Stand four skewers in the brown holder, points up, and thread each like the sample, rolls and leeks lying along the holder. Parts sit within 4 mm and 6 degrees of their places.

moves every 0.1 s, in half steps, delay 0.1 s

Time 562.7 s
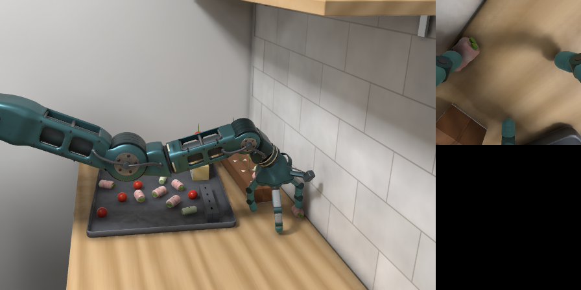C520 R537635506513599507412515455114t500435653i556532652m443533652e449589483

R498502499
R496502499
R491502499
R488502499
R488502499
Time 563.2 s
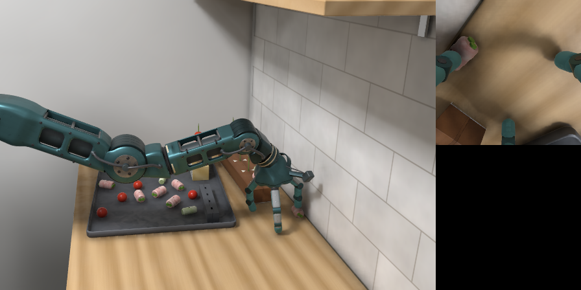C520 R536635506513599507412515455114t500434653i556532652m443533652e449590483

R491502499t500501500
R491502499
R491502499
R491502499t500502500
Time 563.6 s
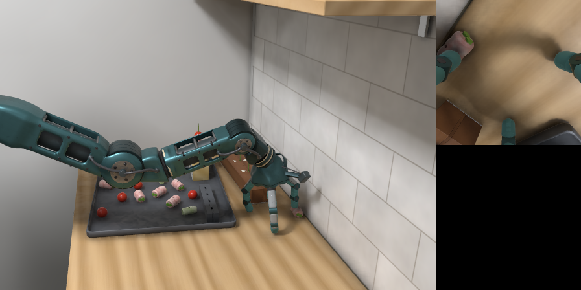C520 R534635505513599507412515455114t500434652i556532652m443533652e447594482

hold
hold
R500502500
hold
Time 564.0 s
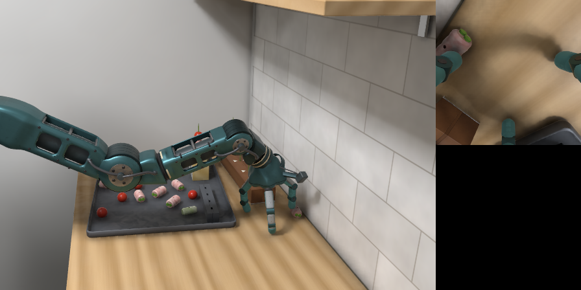C520 R533635505513599507412515455113t500435652i556532652m443533652e446595482

hold
R498500499
R497498501
R500494500
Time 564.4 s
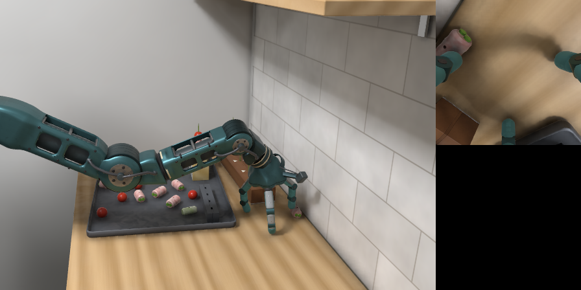C520 R532635505513599507412515455113t500435652i556532652m443533652e446595482

R502488501t500499500
R507484500
R512488501
R513496502
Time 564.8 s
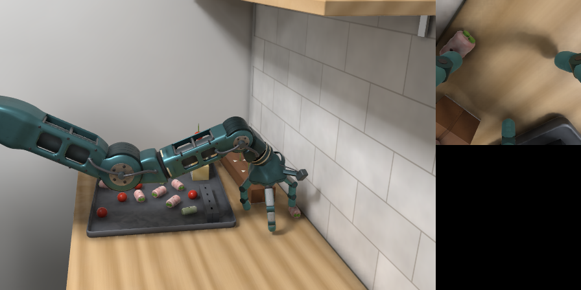C520 R533633505513599507412514455113t500435652i556532652m443533652e447594482

R513502502
R509502501
hold
hold
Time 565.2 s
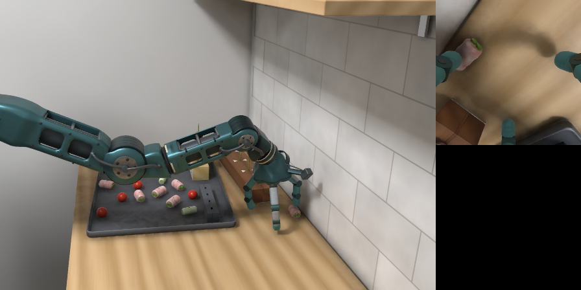C520 R535633506512599507412514455113t500435652i556532652m443533652e449590483

hold
R506504502
R512508503
R509510504
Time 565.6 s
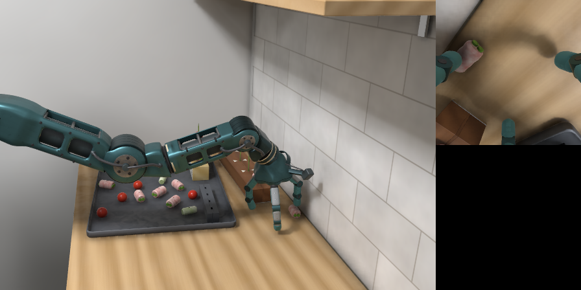C520 R536633506513599507412514455113t500435652i556532652m443533652e449590483

R503510502
R500506500
R496502499
R494502498
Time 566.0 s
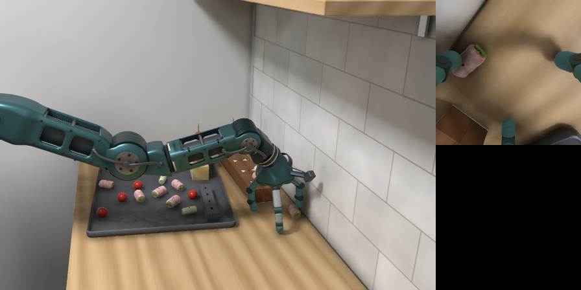C520 R537635506513599507412515455114t500434652i556532652m443533652e450588483

R491502499
R489500498t500501500
R488500499
R488500499
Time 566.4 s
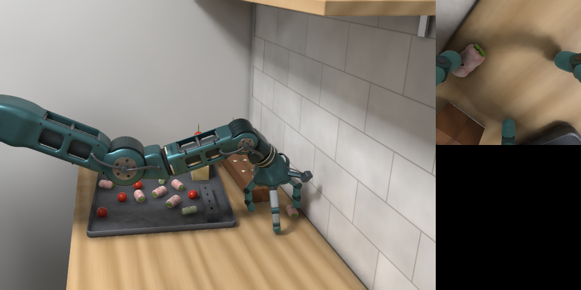C520 R535635506513599507412515455114t500434652i556532652m443533652e448591483

R488502499
R491502499
R493502500t500502501
R496502499
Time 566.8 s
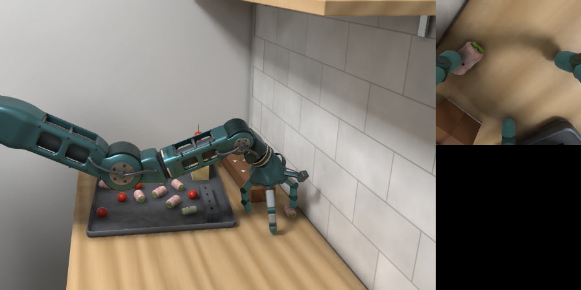C520 R533635506513599507412515455114t500434652i556532652m443533652e447594483

hold
hold
hold
R503502499t500501500
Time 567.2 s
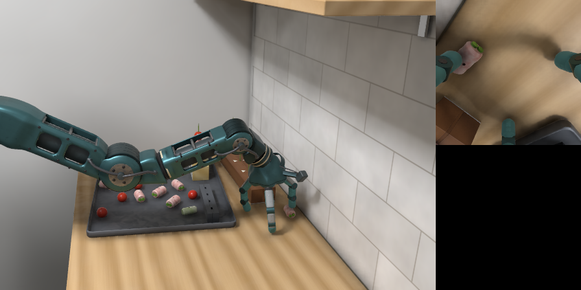C520 R533634506513599507412515455113t500435653i556532652m443533652e446595482

R506502502
R509502501
R509500501
R509496501
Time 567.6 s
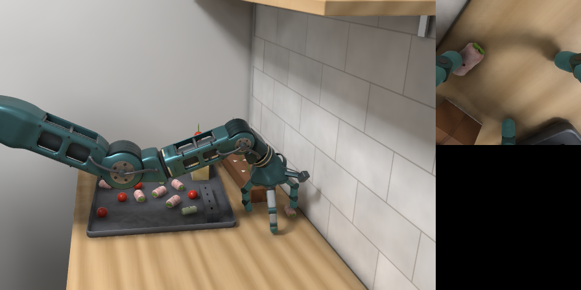C520 R534635506513599507412515455113t500435653i556532652m443533652e447593483

R509494501
R512494501
R512498501t500499500
hold
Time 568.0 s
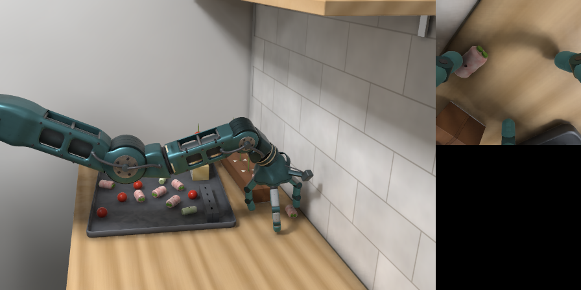C520 R536634506513599507412514455113t500435653i556532652m443533652e449590483

R502500501
hold
hold
R502504501
R504510501
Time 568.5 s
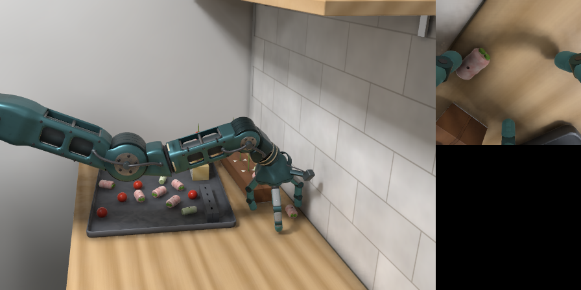C520 R537634506513599507412514455114t500435653i556532652m443533652e449589483

R503510499
R500508500
R497504501
R493502500
